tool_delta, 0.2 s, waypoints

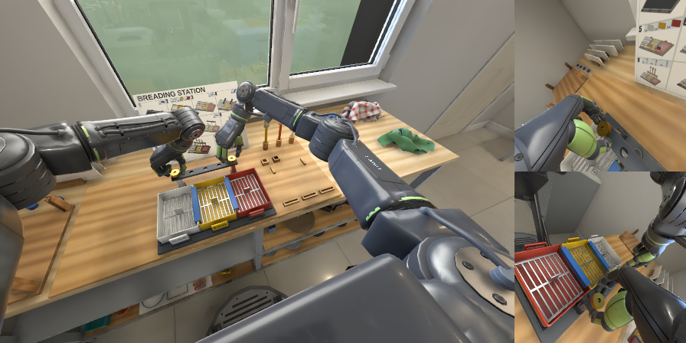R -91 439 456, -1 100 1, -71 0 -70, 32, tips 15 23 124, 24 70 125, 7 70 125, -10 40 66, -21 39 60. L -280 438 386, -1 100 -1, 100 1 2, 32, tips 15 -23 125, 24 -70 126, 6 -71 126, -10 -40 66, -21 -40 59. Base. Camera 1369, 0 75 66, 100 0 0

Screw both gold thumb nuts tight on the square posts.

R499499501500500500494t500505500i500497500m500495500r500500500l499500500 L501500501500500500491t500494500i500506500m500506500r500500499l499500500 B500500500
